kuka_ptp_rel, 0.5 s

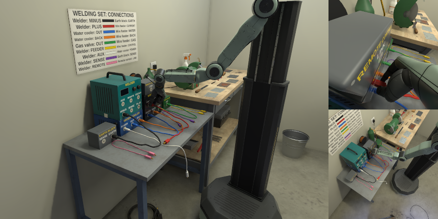R joints 62 28 60 -26 -77 120, 307 -613 927, 35 -32 -88, -93 -19 -30, 6, tips 21 39 148, 21 73 150, 8 54 76, -13 52 67. Torso joints 837. Base. Camera 1358 482 1480, -68 -63 -37, -68 73 0

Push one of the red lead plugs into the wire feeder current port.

PTP_REL {A1 -0.01, A2 0.04, A3 -0.09, A4 -0.01, A5 0.03, A6 0.02}
GRIP(8.1)
SET_thumb({thumb_x -3.2, thumb_y -42.0, thumb_z 17.7})
SET_index({index_x -8.2, index_y 39.8, index_z 19.3})
